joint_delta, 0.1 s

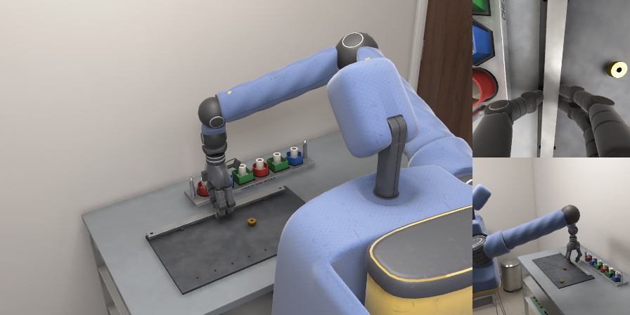R joints 109 9 -115 93 -67 17 -14, 771 82 832, 0 1 -100, -99 -12 0, 22, tips 0 -24 176, 15 21 178, -15 21 178. Torso joints 562. Base. Camera -563 487 1822, 82 -29 -50, -36 -93 -6

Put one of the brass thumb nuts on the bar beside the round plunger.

R510503506503493508500485t500520493i500485495m500485494
